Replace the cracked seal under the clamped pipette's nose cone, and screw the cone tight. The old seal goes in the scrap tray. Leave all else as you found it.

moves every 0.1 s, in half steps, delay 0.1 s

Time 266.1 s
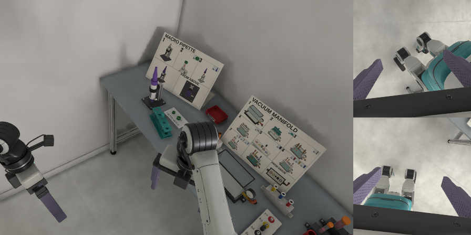C547 R530668332500600500591500459128e545636268 L443701335528595484561469427128e361678337

L496502489514512521500e525454499
L496500491513510520500e521458497
L495498493512510517500e521460495
L493498496510508516500e515464492
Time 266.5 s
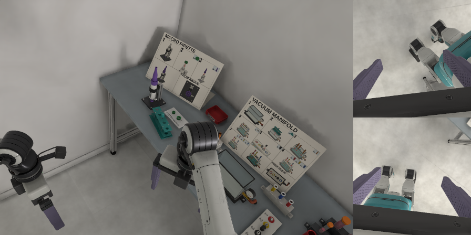C547 R529668332500600500591500459128e545637268 L442701333514599491558484420128e365671337

L493500496511506514500e513468491
L493498496509504513500e512472490
L492498498506504510500e509478491
L496498500505502507500e505484494
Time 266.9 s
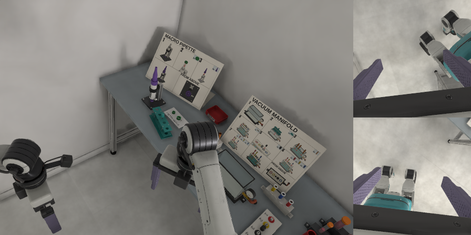C547 R530668332500600500591500459128e545637268 L440701332503600498556496417128e369663335

L496500500
L498500499501500503500
hold
hold
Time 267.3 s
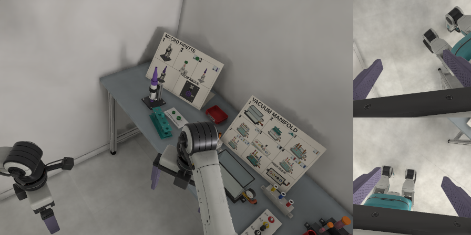C547 R529668332500600500591500459128e545636268 L439701332500600500555500416128e369661334

hold
B502500503
B510500511
B521500522
L500500504500500500500 B532501534
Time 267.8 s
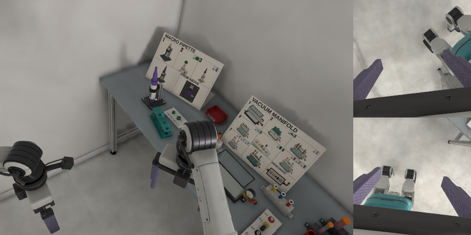C547 R529668334500600500592500460128e545636270 L439701332500600500556500417128e369661334

R499502506 B541502544
B549502553
B556503561
L499502502 B561504566
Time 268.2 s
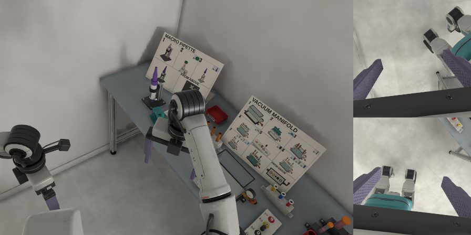C547 R523668359500600500596500472128e547636297 L434701345500600500566500425128e365661338

B565504570
B566504571
B565504571
B563504569
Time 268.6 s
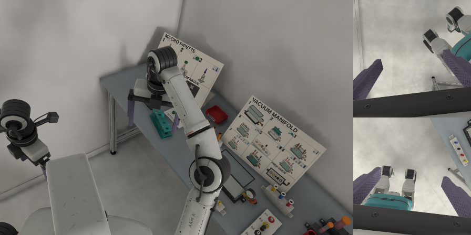C547 R507668396500600500600500493128e543636341 L423701364500600500581500441128e356661342

R498500499 B559504564
B553504558
B546503550
B537501541
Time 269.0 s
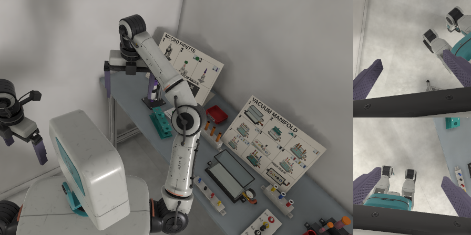C547 R484669427500600500599500513128e531637380 L408701379500600500591500458128e348661344

B528500530
R504498497 B517500519
L501498498 B508500507
L501498498 B507500496
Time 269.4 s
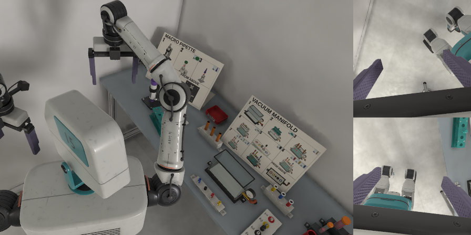C547 R471669441500600500597500522128e523637399 L400701386500600500594500467128e343661345

R504498497 B515500484
B528499474
R501504507 L501502507 B540499464
B549498456
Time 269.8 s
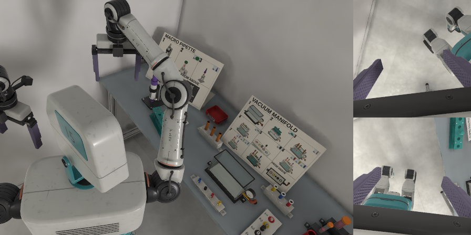C547 R475668446500600501598500518128e525636403 L401701394500600501593500463128e343661357

B556498449
B561497444
L501502503 B564496441
B565496440
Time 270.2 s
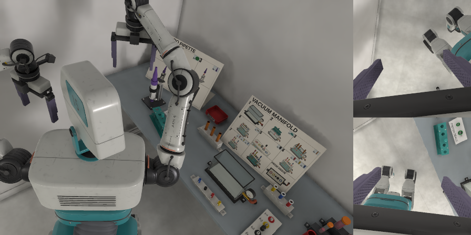C547 R489668468500600500600500503128e531636417 L408701428500600500586500449128e345661399

R503500499 B563497441
B560497444
B554497449
B547498456
